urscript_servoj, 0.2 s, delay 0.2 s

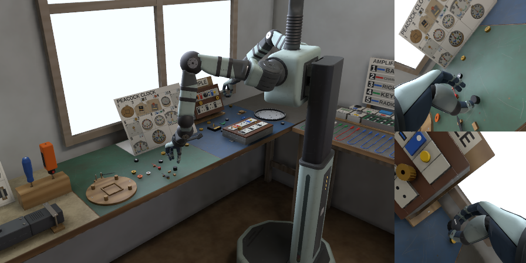R joints 109 36 14 73 5 -1 -33, 617 -401 112, 1 1 -100, 99 -11 0, 21, tips 13 22 104, 20 56 105, 6 55 105, -8 36 47. L joints 112 36 -25 106 -42 20 -59, 412 395 53, 0 0 -100, -98 20 0, 32, tips 13 -17 105, 20 -62 106, 5 -62 105, -8 -34 55. Torso joints 814. Base. Camera -507 1459 800, 55 -74 -40, -81 -59 -2
servoj([1.9034, 0.6361, 0.2381, 1.2664, 0.0883, -0.0135, -0.5794]) # right
rq_move(189) # right
set_thumb([0.013, 0.022, 0.104]) # right
set_index([0.020, 0.056, 0.105]) # right
set_middle([0.006, 0.055, 0.105]) # right
set_ring([-0.008, 0.036, 0.047]) # right
servoj([1.9602, 0.6341, -0.4448, 1.8587, -0.7361, 0.3426, -1.0230]) # left
rq_move(153) # left
set_thumb([0.013, -0.017, 0.105]) # left
set_index([0.020, -0.062, 0.106]) # left
set_middle([0.005, -0.062, 0.105]) # left
set_ring([-0.008, -0.034, 0.055]) # left
set_torso([0.814])
set_base([0.000, 0.000, 0.0000])

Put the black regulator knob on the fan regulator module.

servoj([2.0284, 0.6041, 0.2827, 1.6272, 0.3460, 0.2969, -0.2914]) # right
rq_move(237) # right
set_thumb([0.015, 0.045, 0.096]) # right
set_index([0.018, 0.044, 0.101]) # right
set_middle([0.005, 0.044, 0.101]) # right
servoj([1.9597, 0.6353, -0.4450, 1.8578, -0.7370, 0.3418, -1.0234]) # left
rq_move(154) # left
set_thumb([0.012, -0.017, 0.104]) # left
set_ring([-0.008, -0.034, 0.056]) # left
set_base([0.000, 0.000, 0.0002])
